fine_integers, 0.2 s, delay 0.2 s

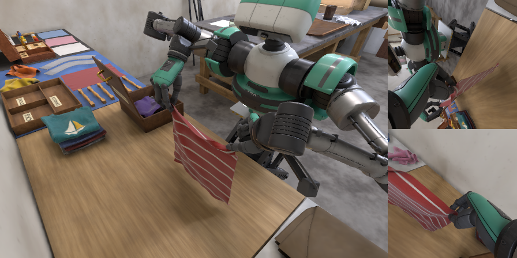R 434 -78 280, 2 9 -100, 99 15 4, 0, tips 14 46 122, 21 56 125, 2 48 121, -10 43 56, -22 42 51. L 428 159 271, 25 -66 -71, 97 14 21, 0, tips 7 -45 122, 17 -48 124, 6 -45 63, -10 -43 56, -22 -42 51. Base. Camera 749 384 641, -51 -59 -63, -75 66 0
43437,-7834,28003,-20169,-23531,-1270,0,1430,4602,12167,2120,5562,12511,248,4808,12126,-1017,4286,5606,-2204,4193,5096,42761,15932,27100,16516,17460,-4354,0,711,-4532,12170,1727,-4779,12387,645,-4520,6260,-977,-4254,5589,-2194,-4161,5093,0,0,0

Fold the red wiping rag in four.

43855,-7924,25239,-20082,-23560,-1058,0,1926,7120,10726,1987,3895,11755,513,4035,11655,-1064,4243,5570,-2165,4190,5087,43169,15929,24200,16585,17372,-4374,0,1601,-5309,11952,1818,-4066,12080,644,-4437,6318,-984,-4270,5560,-2127,-4079,5178,-8,-6,2
